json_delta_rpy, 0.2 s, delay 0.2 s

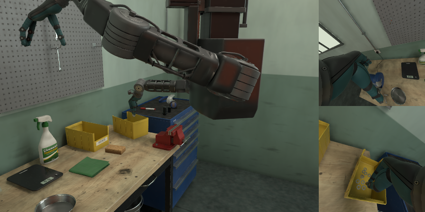R 285 -750 173, -4 10 -99, 39 -91 -11, 0, tips 15 37 124, 17 49 125, 6 45 63, -10 43 55. L 609 -30 659, 0 0 -100, -100 0 0, 96, tips 15 12 123, 21 -106 124, 4 -106 125, -13 -107 122. Base. Camera 355 887 670, -15 -95 -26, -99 15 0

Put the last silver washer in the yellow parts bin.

{"right": {"position": {"x": 4.6, "y": -11.5, "z": -37.4}}}
